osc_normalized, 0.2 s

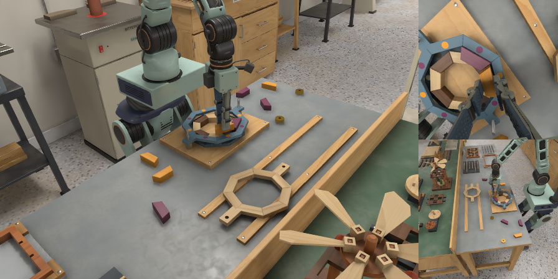R 381 -60 90, 0 -1 -100, 93 -36 0, 23. Base. Camera 1014 -745 662, -59 58 -56, 73 69 -5

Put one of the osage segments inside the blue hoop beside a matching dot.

[0.015, 0.004, -0.056, 0.000, 0.000, 0.000, 0.83, 0.000, 0.000, 0.000]
